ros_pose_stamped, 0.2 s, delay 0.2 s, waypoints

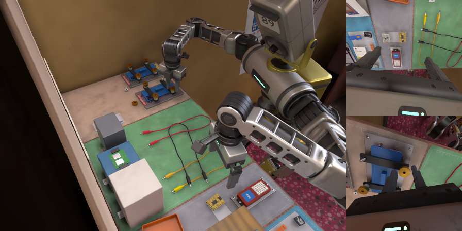R 365 -261 59, 0 0 -100, -68 73 0, 36. L 380 279 217, 0 0 -100, 0 -100 0, 110. Base. Camera 607 608 794, -19 -67 -71, -96 28 -1
right_pose: {position: {x: 0.3646, y: -0.2613, z: 0.0586}, orientation: {x: 0.367, y: -0.930, z: 0.002, w: 0.001}}
right_gripper: {position: 0.0363}
left_pose: {position: {x: 0.3804, y: 0.2793, z: 0.2171}, orientation: {x: -1.000, y: 0.000, z: 0.000, w: 0.000}}
left_gripper: {position: 0.1100}
base: {forward: 0.0000, left: 0.0000, turn_left: 0.000}

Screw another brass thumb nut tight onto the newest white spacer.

right_pose: {position: {x: 0.3644, y: -0.2611, z: 0.0585}, orientation: {x: 0.067, y: -0.998, z: 0.001, w: 0.001}}
right_gripper: {position: 0.0003}
left_pose: {position: {x: 0.3808, y: 0.2788, z: 0.2170}, orientation: {x: -1.000, y: 0.000, z: 0.000, w: 0.000}}
base: {forward: 0.0001, left: 0.0000, turn_left: 0.000}
